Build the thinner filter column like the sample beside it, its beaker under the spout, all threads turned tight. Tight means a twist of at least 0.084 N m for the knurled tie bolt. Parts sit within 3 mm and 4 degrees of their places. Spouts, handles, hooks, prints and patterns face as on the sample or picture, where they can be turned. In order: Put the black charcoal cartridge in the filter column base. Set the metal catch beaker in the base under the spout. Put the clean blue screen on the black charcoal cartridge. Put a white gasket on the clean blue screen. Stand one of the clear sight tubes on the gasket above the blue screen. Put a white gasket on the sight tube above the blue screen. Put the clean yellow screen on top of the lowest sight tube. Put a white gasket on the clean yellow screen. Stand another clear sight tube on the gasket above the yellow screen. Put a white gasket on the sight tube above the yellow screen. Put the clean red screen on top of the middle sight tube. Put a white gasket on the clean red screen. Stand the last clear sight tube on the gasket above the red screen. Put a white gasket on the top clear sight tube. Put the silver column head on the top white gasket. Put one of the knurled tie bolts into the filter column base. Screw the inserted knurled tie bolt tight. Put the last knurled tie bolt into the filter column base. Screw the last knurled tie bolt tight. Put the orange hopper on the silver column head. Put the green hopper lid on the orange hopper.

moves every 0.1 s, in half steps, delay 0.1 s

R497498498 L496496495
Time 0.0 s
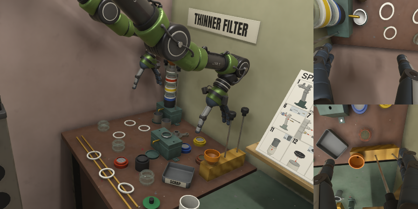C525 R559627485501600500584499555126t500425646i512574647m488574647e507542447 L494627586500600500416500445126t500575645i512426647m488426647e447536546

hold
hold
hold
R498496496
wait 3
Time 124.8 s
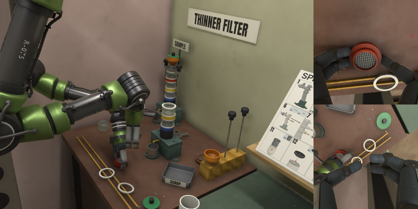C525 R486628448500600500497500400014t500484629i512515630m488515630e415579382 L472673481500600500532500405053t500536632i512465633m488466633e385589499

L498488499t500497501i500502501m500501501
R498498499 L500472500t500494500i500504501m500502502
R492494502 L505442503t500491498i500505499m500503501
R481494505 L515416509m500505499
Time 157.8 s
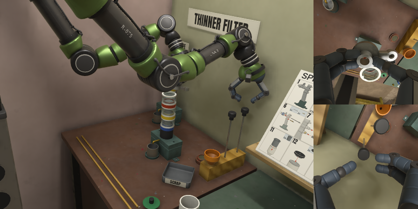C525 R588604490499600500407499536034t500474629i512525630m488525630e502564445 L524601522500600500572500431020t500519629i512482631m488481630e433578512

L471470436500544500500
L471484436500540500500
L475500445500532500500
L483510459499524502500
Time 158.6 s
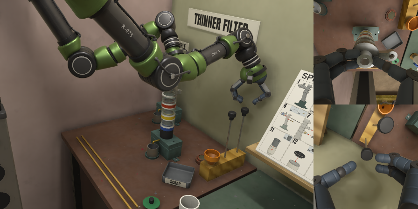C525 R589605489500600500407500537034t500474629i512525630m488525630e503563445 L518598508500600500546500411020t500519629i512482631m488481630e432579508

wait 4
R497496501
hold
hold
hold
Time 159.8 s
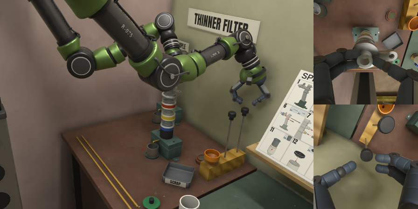C525 R589607490500600500407500537034t500474629i512525630m488525630e503563445 L518600508501600501545501411020t500519629i512482631m488482630e432579507

R497540498 L497518498
R498532499 L498516499
R498518499
hold
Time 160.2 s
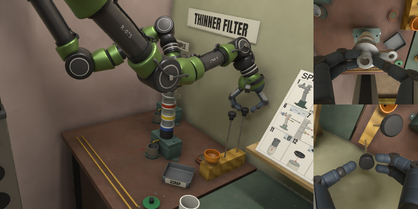C525 R589613489500600500407500537034t500474629i512525630m488525630e502564445 L518603508501600503544502410020t500519629i512482631m488481630e430580507

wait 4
L496500500
hold
hold
Rt500505500i500495500m500495500 Lt500498500i500502499m500502500
Lt500500501i500500501m500500501
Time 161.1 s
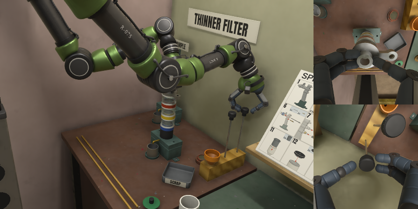C525 R589614489500600500407500537034t500474629i512525630m488525630e502564444 L517604508501600503544502410020t500519629i512482630m488482630e430580507

Rt500505500i500495500m500495500 Lt500502500i500498500m500498500
Rt500505500i500495500m500495500 L497502501t500503500i500497500m500497500
Rt500505500i500495500m500495500 Lt500504499i500496499m500496499
Rt500499500i500501500m500495500 Lt500506500i500494500m500494500
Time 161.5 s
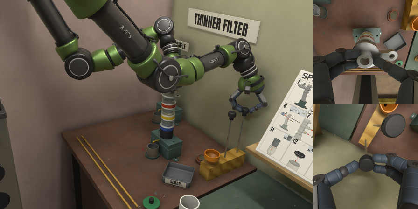C525 R589614489500600500407500537022t500480629i512520631m488519630e502564444 L517604508501600503544502410024t500521629i512480631m488480630e430580507

Rt500502499i500499499m500499499 Lt500507500
Rt500503498i500498499 Lt500507500
Ri500498499 Lt500505501
hold
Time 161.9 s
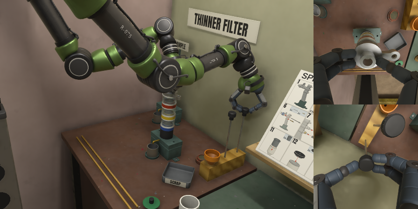C525 R589614489500600500407500537021t500480630i512519631m488518631e502564445 L517604508501600503544502410035t500527629i512475630m488475630e430580507

L497490498
L497476498
L498464499t500500501
L498456499t500498500
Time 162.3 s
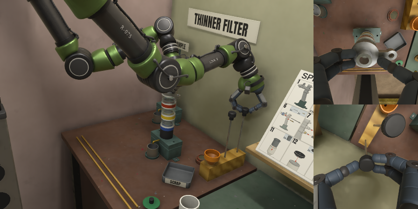C525 R589614489500600500407500537021t500481629i512519630m488519630e502564444 L517603508501600503544502410038t500530630i512475630m488474630e430580507

L497462501
hold
Lt500499500
hold
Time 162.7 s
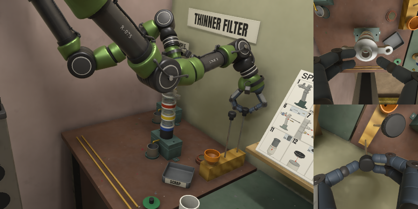C525 R589614489500600500407500537021t500481629i512519630m488519630e502564444 L517597508501600503544502410037t500528630i512475630m488474630e432579507

Rm500498499
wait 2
L505494503500506500500t500508503i500491503m500491503
Rt500503499 L512492507500512500500t500516514i500483515m500483515
L525498517502524501500t500523515i500480514m500481514
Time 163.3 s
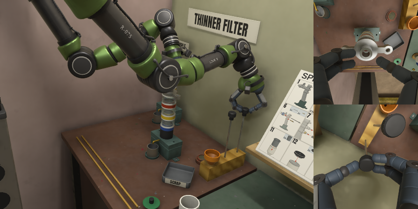C525 R589614489500600500407500537021t500481629i512519630m488519630e502564444 L517596508501600503543502410039t500529630i512473631m488472631e433579507

L535508523501532503500t500518510i500486509m500486509
L545516527501538503500t500511504i500489504m500489504
L549522527502542501500i500493502m500493502
L552524529504542498500
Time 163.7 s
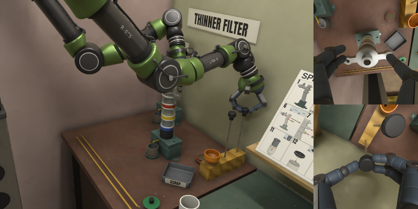C525 R589614489500600500407500537021t500481629i512519630m488519630e502564444 L523597512500600504528503404084t500553645i512451646m488451646e440574510

L554526530505540496500i500499500
L556526531506540494500
L554528530508540495500
L550528530509540496500
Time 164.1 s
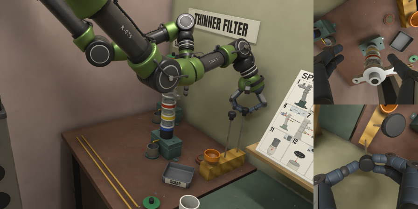C525 R589614489500600500407500537021t500481629i512519630m488519630e502564444 L533602517503600506504505400090t500554646i512447647m488447647e449568512

L544528531511542497500
L538526530511544497500
L533526531513546498500
L525524529512546500500
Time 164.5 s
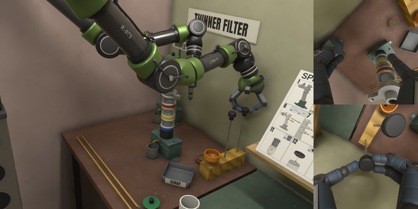C525 R589614489500600500407500537021t500481629i512519630m488519630e502564444 L541607522506599510480511403090t500554646i512447647m488447647e457559514

L518524527513548501500
L512520526512548503500
L506518525514548504500
L503516523512548503500
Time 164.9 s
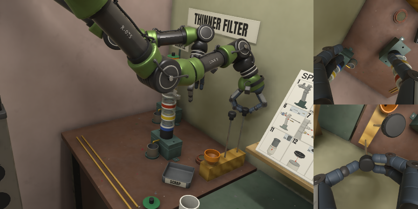C525 R589614489500600500407500537021t500481629i512519630m488519630e502564444 L546612527509598515454517413090t500554646i512447647m488447647e464552515

L501514522512548503500
L502512520512548503500
L502510520513548501500
L500508519514548499500
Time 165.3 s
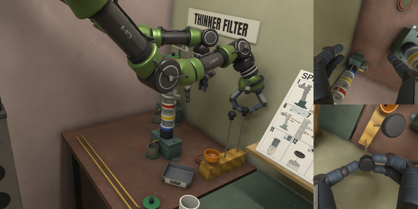C525 R589614489500600500407500537021t500481629i512519630m488519630e502564444 L547615531512597519432522430090t500554646i512447647m488447647e468546515

L500506519515548495500
L501502517516548493500
L502498515516548493500
L503496514517548491500
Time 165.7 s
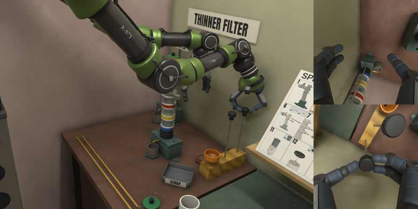C525 R589614489500600500407500537021t500481629i512519630m488519630e502564444 L548616534520595523416528454090t500554646i512447647m488447647e467548513

L502492513517546491500
L497490512517546491500
L496486511517546491500
L491482511517546491500
